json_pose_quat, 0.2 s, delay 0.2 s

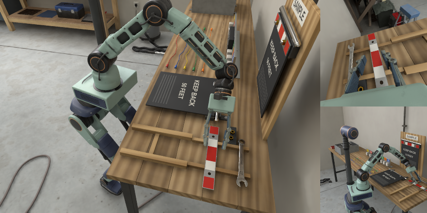R 627 -117 68, 17 -73 -66, -97 -23 0, 56. Base. Camera 696 -689 750, -35 65 -67, 89 46 -1
{"arm": {"position": [0.627, -0.117, 0.068], "rotation": [0.258, 0.714, -0.566, 0.322], "gripper": 0.056}, "base": [0.000, 0.000, 0.000]}

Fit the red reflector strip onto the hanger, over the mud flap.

{"arm": {"position": [0.625, -0.129, 0.038], "rotation": [0.257, 0.714, -0.568, 0.320]}}
